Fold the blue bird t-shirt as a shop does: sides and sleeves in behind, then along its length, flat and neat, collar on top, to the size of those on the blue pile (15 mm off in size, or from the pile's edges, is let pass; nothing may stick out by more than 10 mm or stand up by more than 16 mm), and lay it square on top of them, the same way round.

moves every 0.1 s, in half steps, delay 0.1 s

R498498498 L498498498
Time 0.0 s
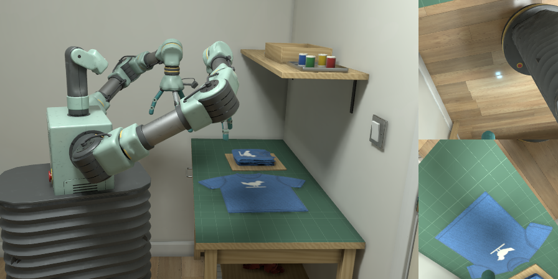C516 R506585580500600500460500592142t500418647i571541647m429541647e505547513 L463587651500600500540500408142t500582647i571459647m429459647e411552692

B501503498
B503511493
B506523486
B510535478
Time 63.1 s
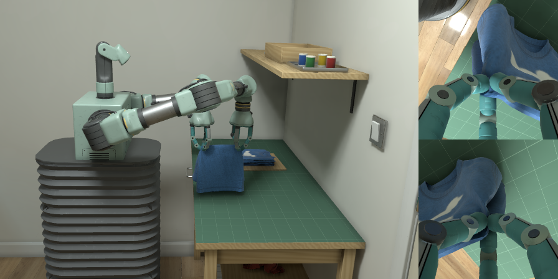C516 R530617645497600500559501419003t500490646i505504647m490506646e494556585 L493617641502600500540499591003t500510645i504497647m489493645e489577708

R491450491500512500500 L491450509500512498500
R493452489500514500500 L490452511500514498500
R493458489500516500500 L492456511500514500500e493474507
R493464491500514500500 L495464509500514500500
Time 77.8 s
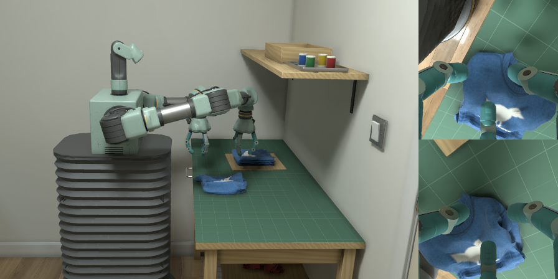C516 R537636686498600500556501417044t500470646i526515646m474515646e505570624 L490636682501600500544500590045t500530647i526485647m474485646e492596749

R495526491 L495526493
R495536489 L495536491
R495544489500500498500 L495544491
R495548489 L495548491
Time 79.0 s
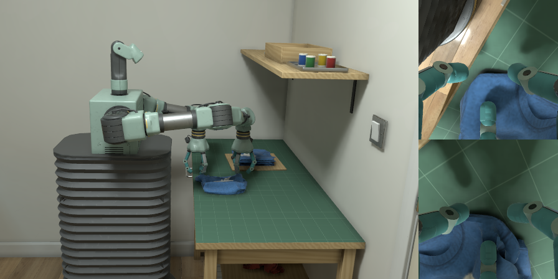C516 R536659682500600500557500418044t500470646i526515646m474515646e508583619 L488659679500600500543500590045t500530647i526485647m474485646e491612747

R499514496
hold
hold
R496498497 L498498498
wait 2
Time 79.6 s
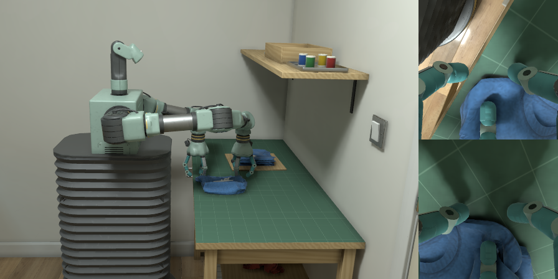C516 R536661681500600500557500418044t500470646i526515646m474515646e508585619 L488661678500600499543500590045t500530647i526485647m474485646e490614747

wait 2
R498498498
R498500498 L498500498
R498504498 L498502498
R498506498
R498506498 L498502500
R498504498 L498502500
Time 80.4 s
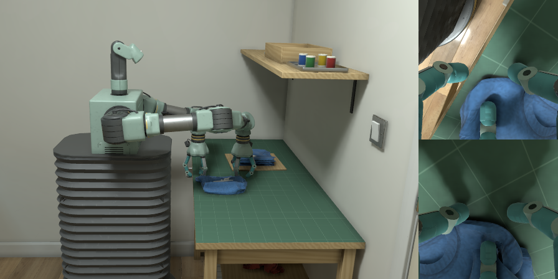C516 R536662681500600500557500418044t500470646i526515646m474515646e508585619 L488661678500600499543500590045t500530647i526485647m474485646e490614747

R498504500 L496502499
R498504500
Rm499500501 L498500498
L498502498m500500501
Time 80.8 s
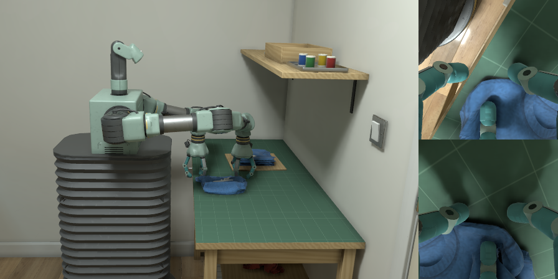C516 R536663681500600500557500418044t500470646i526515646m474515646e508586619 L488662678500600499543500590045t500530647i526485647m474485646e490615747

hold
hold
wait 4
R496502497502500498500
hold
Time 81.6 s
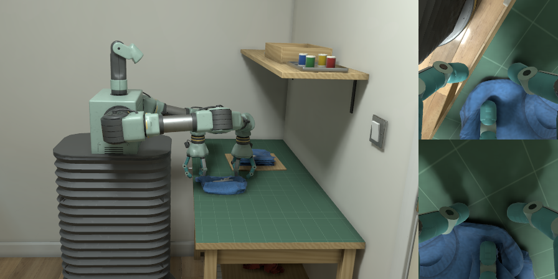C516 R536663681500600499557500418044t500470646i526515646m474515646e508586619 L488662678500600499543500590045t500531647i526485647m474485647e490615747

Rm499501502
R498502500 Lm499499500
Rt500504500i496498500m503498501 L500500500t500494500i495503500m505502500
Rm504497500
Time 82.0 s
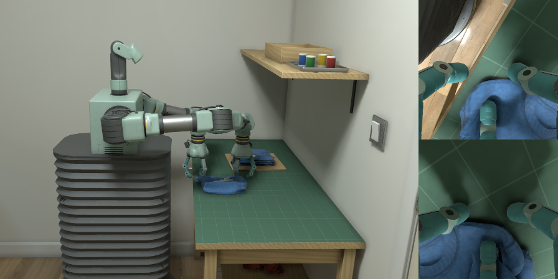C516 R536662681500600500557500418043t500471646i525515646m475515647e508586619 L488662678500600499543500590043t500529647i526485647m475485647e490615747

R496504499t500504500i496498500m505497500 L502500500t500494500
R494502499t500504500i496498500m504497500 Lt500494500i495503500m504503500
R494502499t500504500i496498500m504498500 L502498500t500494500i495503500m504503500
R494502499t500504500i496498500m503498500 L502498500t500494500i495503500m504503500
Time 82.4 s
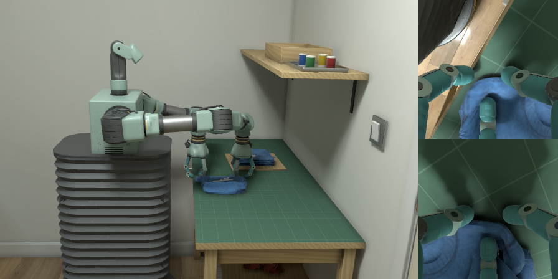C516 R535663681500600500557500418030t500477646i520512646m481512646e508586619 L489662678500600499543500590027t500520647i519489647m481488647e490615747

Rt500504500i496497500m503498500 Lt500494500i495503500m504503500
R494502499t500504500i496497500m503498501 L502500500t500494500i495503500m504503500
Rt500504500i496497500 L502502500t500494500i495503500m504503500
R494502499t500504500i496498500m502498501 L502502500t500494500i495503500m504503500
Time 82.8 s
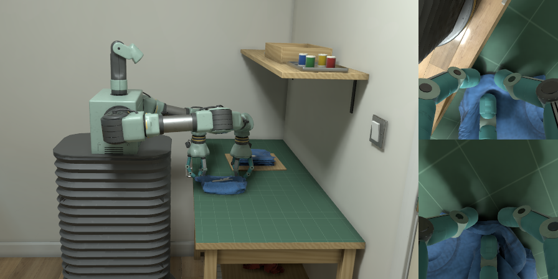C516 R535663681500600500557500418022t500481646i516509646m484511646e508586618 L489662678500600499543500590016t500514647i514492647m485491647e490615748

Rt500504500i496498500m503497500 L502502500t500494500i495503500m504503500
R494504499t500505500i496498500 L502502500t500494499i495503499m504503500
Rt500505500i496497500m503497501 Lt500494499i494503499m504503500
R494502499t500505500i496497500 L502504500t500494499i495503499m504503500
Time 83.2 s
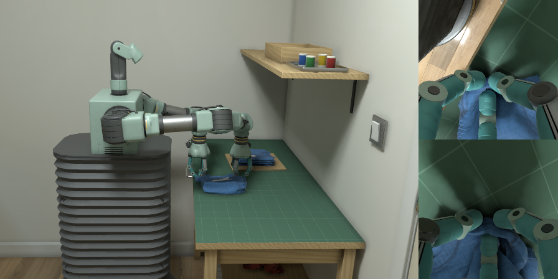C516 R534663681500600500557500418012t500486647i512507647m488508645e509586618 L490662679500600499543500590006t500508647i509495647m488492647e490615748

Rt500505500i496497500m502498501 Lt500495500i495503500m504504500
Rt500505500i495498500m502498501 L500504500t500495500i495503500m500501500
Rt500505500i495498500m502497501 Lt500494499i494504499
R498504500t500505500i494497500m503497501 L498504500t500498499i493504499
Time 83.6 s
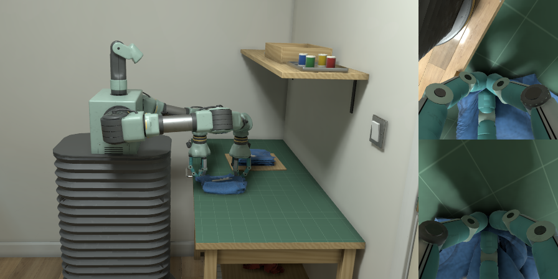C516 R534662681500600500557500418004t500491647i508504648m490507646e509585618 L490662678500600499543500590001t500505648i507496649m490492647e490614748

Rt500505500i494497499m498500500 L498502500502500500500t500490494i487508492m511508494
Rt500506500i493496499 Lt500481488i476514481m523515485
R498504500t500506499i496498498 Lt500473481i468519469m532519474
Rt500510494i486492491m512492494 Li467520469
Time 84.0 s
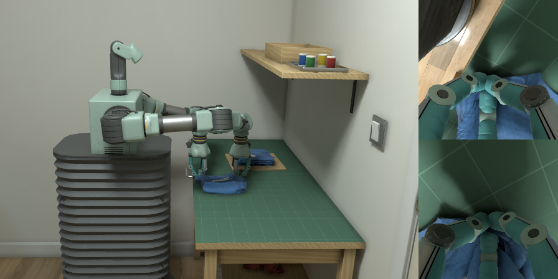C516 R534662681500600500557500418002t500495648i506504649m488507646e509585618 L490662679500600500543500590000t500503647i505495648m494496645e490614747

Rt500519487i475485480m524485485
Rt500526480i466480468m533480474 L498502498m527517477
Ri466480469m532481475
R496502497
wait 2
R497496495 L499496496
R497490494 L499488496
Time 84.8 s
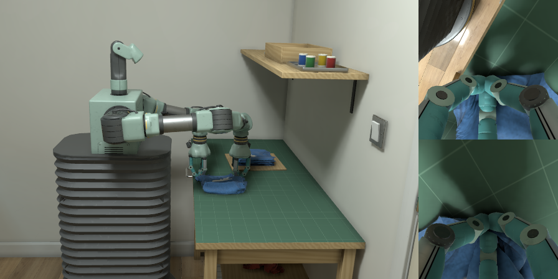C516 R534663681500600500557500418000t500495647i505503648m490506646e509585618 L490663679500600500543500590000t500503646i504494648m494496645e490614747

R497480492 L499480494
R499474492 L499474492
R499468492 L497470490
R499470492 L497470490
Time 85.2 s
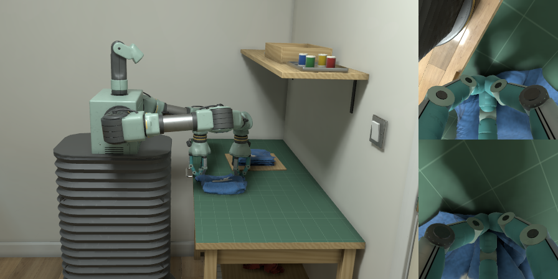C516 R534660680500600500557500418000t500495647i505503648m490506646e509583616 L490660678500600500543500590000t500503647i504494648m494496645e491612746

R497472492 L499472492
R497478494 L499478494
R497484495 L499484496
R498490498 Lt500477482
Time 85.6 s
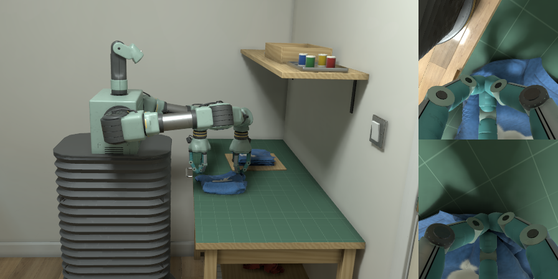C516 R534656679500600500557500418000t500495647i505503648m490506646e509580615 L490656677500600500543500590000t500503647i504494648m494496645e492610745

hold
Lt500479484i472519474m525514479
Lt500485490i479515483m518510487
Lt500489493i483512487m513507491
Lt500498496i492506492m505502495
L498498498t500514499i509496498m491493500
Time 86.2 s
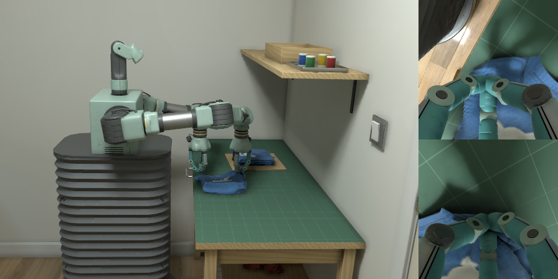C516 R534655679500600500557500418000t500495647i505503648m490506646e508580615 L490655677500600500543500590000t500505646i505495647m493496645e492609745

L497500495t500520500i520489500m481487502
L497500494t500524501i520488501m481487503
L497500494t500516501i515491501m487492502
L497498494i507497500
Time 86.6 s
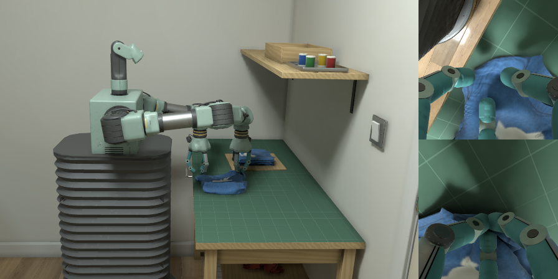C516 R534655679500600500557500418000t500495647i505503648m490506646e508580615 L490655676500600500543500590043t500529646i524484647m475484647e493610744

L495498493m499500500
L495498493t500500501
L495498493i500501500
L497498494t500499500m501501500
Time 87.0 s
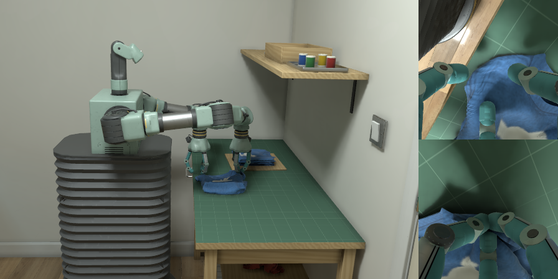C516 R534655679500600500557500418000t500495647i505503648m490506646e508580615 L490655675500600500543500590045t500530647i526484647m474484647e493610743

L497498494
L497500495t500499500i499501500m501502500
L496504497t500499500
L496508497m500501500
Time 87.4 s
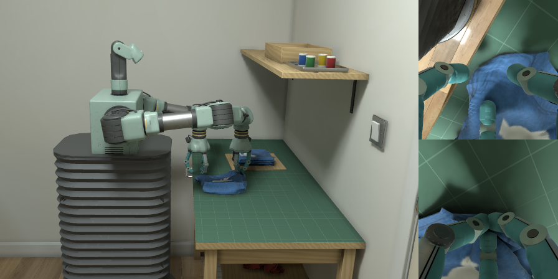C516 R534655679500600500557500418000t500495647i505503648m490506646e508580615 L489656674500600500543500590042t500529647i525485647m475486647e493610742

L498512498
L498514498
L498516500
L498516500
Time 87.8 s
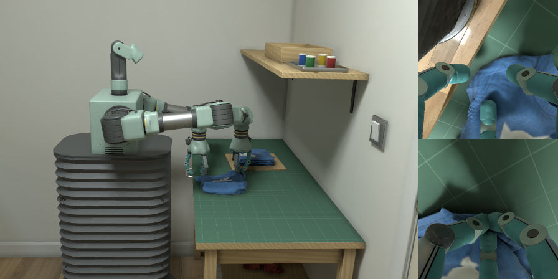C516 R534655679500600500557500418000t500495647i505503648m490506646e508580615 L489659674500600500543500590042t500529647i525486647m475486647e493612742

L498514500
L498512498
hold
hold
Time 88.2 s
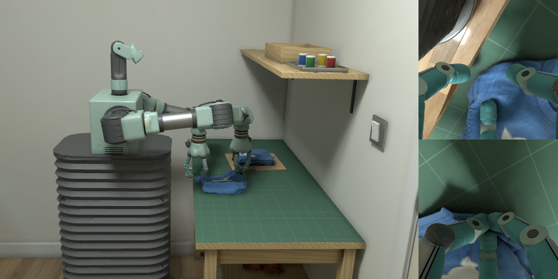C516 R534655679500600500557500418000t500495647i505503648m490506646e508580615 L489661674500600500543500590042t500529647i525486647m475486647e492614743

L498500500
hold
Lm500499500
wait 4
L498500498
L498502498
Lm500500501
hold
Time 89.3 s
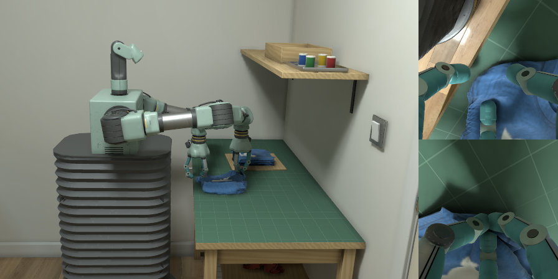C516 R534655679500600500557500418000t500495647i505503648m490506646e508580615 L489661674500600500543500590041t500529647i525486647m476486646e492614743

hold
L498502500
Lm499499501
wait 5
Lt500495500i496503500m504502500
L498502500
L500502500t500495500i495503500
L502502500t500495500i495502500m504502500
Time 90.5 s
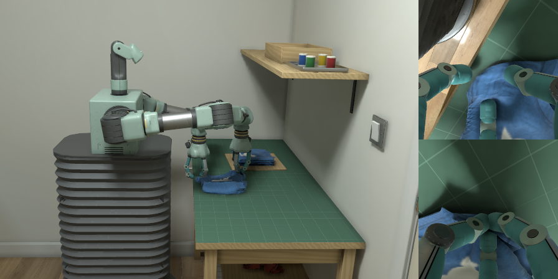C516 R534655679500600500557500418000t500495647i505503648m490506646e508580615 L489661674501600500543500590034t500525647i522488647m478487646e492614743

Lt500495500i495502500
L502502500t500495500i495503500m503502501
Lt500495500i495503500m503503501
L502502500t500495500i495503500
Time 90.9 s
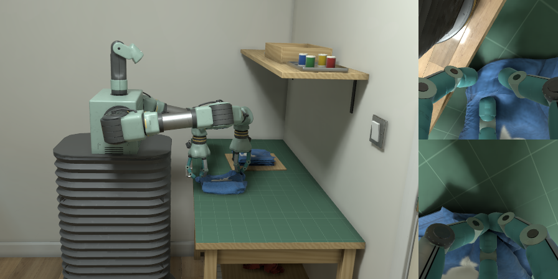C516 R534655679500600500557500418000t500495647i505503648m490506646e508580615 L490662674501600500543500590024t500519647i516490647m482488646e492614743

L502502502t500495500i495503500m503503500
L502502502t500495500i495503500m504503500
L502502502t500495500i495503499
L502502500t500495500i494503499m503503500
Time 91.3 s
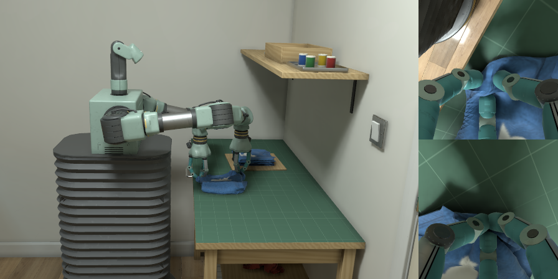C516 R534655679500600500557500418000t500495647i505503648m490506646e508580615 L491662674500600500543500590012t500513647i511494647m486491646e492614743

Lt500495500m503503501
L500504500t500494500i495503500
Lt500494499i494503499m499501500
L500502500t500492499i493504499
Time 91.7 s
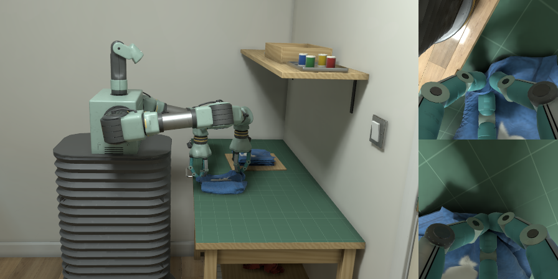C516 R534655679500600500557500418000t500495647i505503648m490506646e508580615 L491661674500600500543500590007t500510648i509494648m488491647e492614743

Lt500495498i495504497m502503499
Lt500486492i483511488m515511492
L498504500t500477484i472518476m526517482
Lt500472481i467521470m531519476
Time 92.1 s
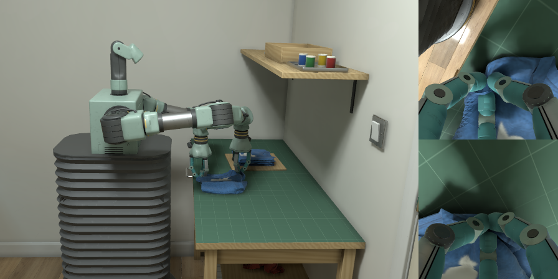C516 R534655679500600500557500418000t500495647i505503648m490506646e508580615 L491662674500600500543500590004t500507648i507494648m490492646e492614743

hold
L498500500
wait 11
R499492496 L499494494
R499486492 L499484490
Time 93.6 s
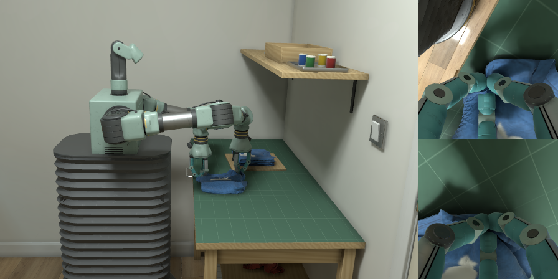C516 R534655679500600500557500418000t500495647i505503648m490506646e508580615 L491662674500600500543500590003t500507647i507495648m490493646e492614743

R500478486 L500470484
R500472482 L500458482
R499468480 L501452478
R499466480 L501450476
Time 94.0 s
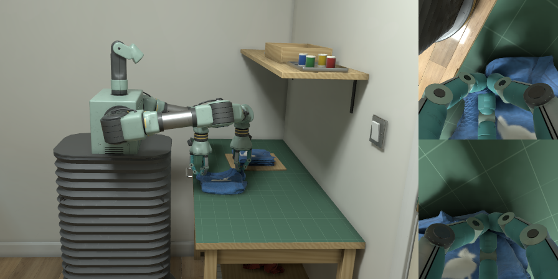C516 R534651676500600500557500418000t500495647i505503648m490506646e508577612 L492655671500600500543500590003t500507647i507495648m490493646e494610740

R501464480 L501448476500500502500
R501466480 L501448478
R500466482 L501448478
R498468482 L501452480
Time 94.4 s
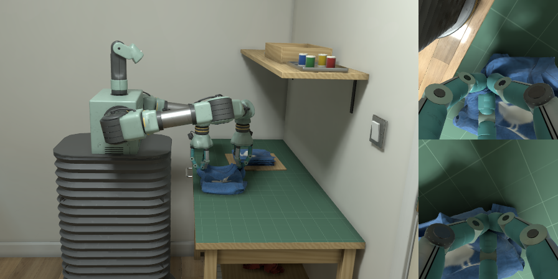C516 R535646674500600500557500418000t500495647i505503648m490506646e508573609 L492648668499600500543500590003t500507647i507495648m490493646e497604736

R498472484500500502500 L498460482
R500478486 L498468486
R499484492 L499480492
hold
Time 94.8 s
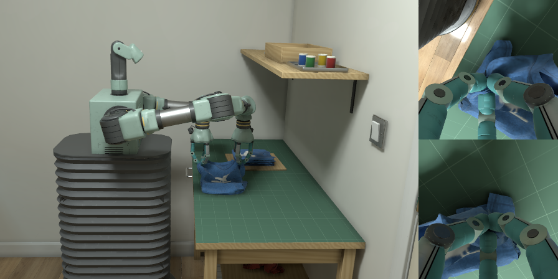C516 R535642671499600500557500418000t500495647i505503648m490506646e508571607 L492642665499600500543500590003t500507647i507495648m490493646e498600733

L498496498
hold
R498498500
hold
R499492494 L499492494
R500484486 L500484486
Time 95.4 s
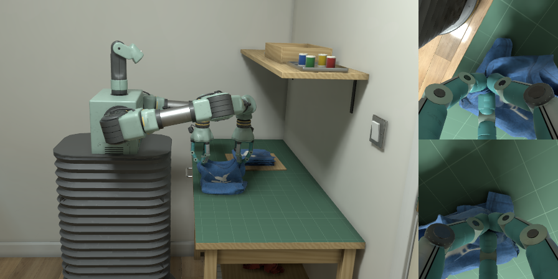C516 R535642671499600500557500418000t500495647i505503648m490506646e508571607 L492642665499600500543500590003t500507647i507495648m490493646e498599732

R502474474 L504474474
R503466464 L505466464
R504462458 L506462458
R504458458 L504460458
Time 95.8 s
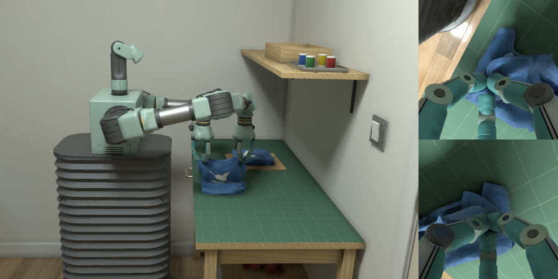C516 R536637666499600500557500418000t500495647i505503648m490506646e507567602 L493637660499600500543500590003t500507647i507495648m490493646e500596727

R506460458 L504460458
R506458458 L503460460
R504460458 L505460460
R503460460 L505460462
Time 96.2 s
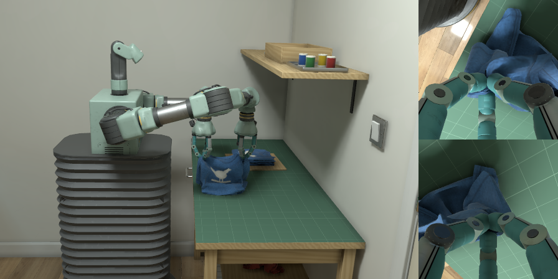C516 R537630659500600500557501418000t500495647i505503648m490506646e505563596 L494630653499600500543500590003t500507647i507495648m490493646e501590720

R502466468 L505466466
R501474476 L502472474
R500484486
hold
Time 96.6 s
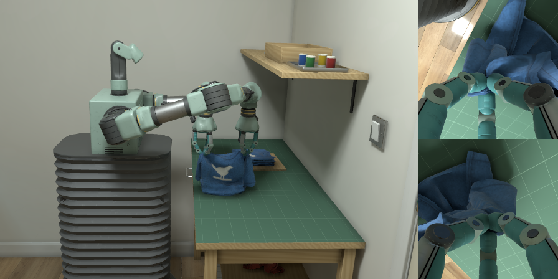C516 R538626654499600500557501418000t500495647i505503648m490506646e504560592 L495626648499600500543500590003t500507647i507495648m490493646e501586715

hold
hold
L498498500
hold
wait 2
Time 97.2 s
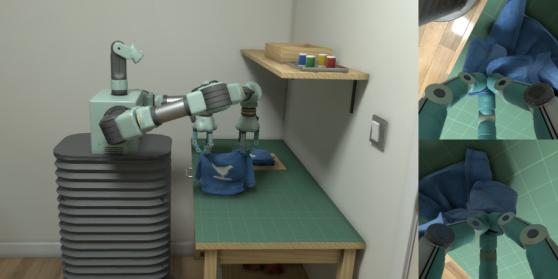C516 R538626654499600500557500418000t500495647i505503648m490506646e504560592 L495625648499600500543500590003t500507647i507495648m490493646e501586714

hold
B500496500
B500485500
B499470500
B499455500
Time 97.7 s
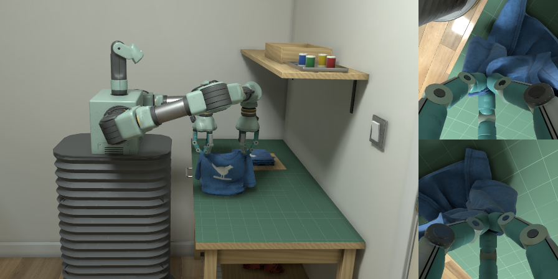C516 R538626650499600499557500418000t500495647i505503648m490506646e504560587 L496625644499600499543501590003t500507647i507495648m490493646e501586709

L498498486 B499445500
B499439500
B498440500
B499445500
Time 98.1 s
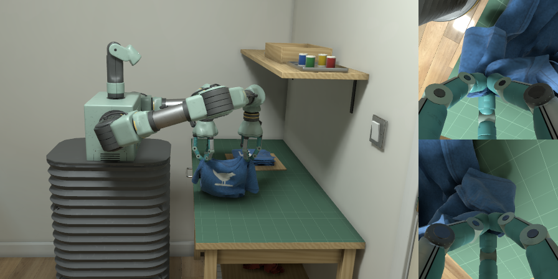C516 R540626627499600500557501418000t500495647i505503648m490506646e506560563 L497626621499600500543500590003t500507647i507495648m490493646e503586685

B499454500
B499466500
B499482500
hold
